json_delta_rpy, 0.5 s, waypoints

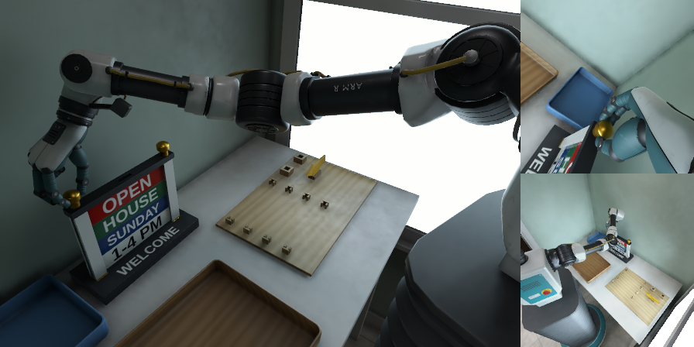R 448 -632 259, 0 0 -100, 93 37 0, 22, tips 14 28 124, 24 65 125, 6 65 125, -10 43 56, -20 38 54. Base. Camera 478 -2 698, -49 -65 -58, -81 58 3

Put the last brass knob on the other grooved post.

{"arm": {"position": {"x": -1.3, "y": -0.5, "z": -0.8}, "rotation": {"roll": -0.2, "pitch": 0.5, "yaw": -33.6}, "grip": 0.07, "thumb": {"thumb_x": 1.3, "thumb_y": 17.2, "thumb_z": -5.0}, "index": {"index_x": -1.0, "index_y": -8.9, "index_z": -3.0}, "middle": {"middle_x": -0.4, "middle_y": -8.6, "middle_z": -3.8}, "ring": {"ring_x": -0.1, "ring_y": 0.0, "ring_z": -0.3}, "little": {"little_x": 0.5, "little_y": 0.7, "little_z": 0.0}}}
